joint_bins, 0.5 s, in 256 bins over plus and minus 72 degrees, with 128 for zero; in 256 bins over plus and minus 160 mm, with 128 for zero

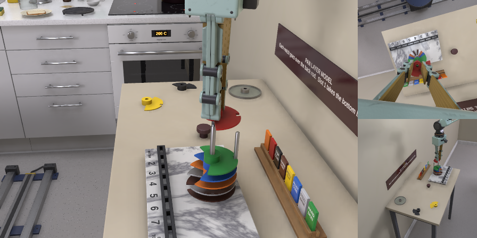R joints 13 38 85 0 56 7, 863 -187 1091, 0 0 -100, 33 94 0, 28. Torso joints 145. Base. Camera 779 -788 1377, 3 88 -47, 100 -4 0

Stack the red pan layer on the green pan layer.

128 131 131 128 121 128 26 128 128 128 128
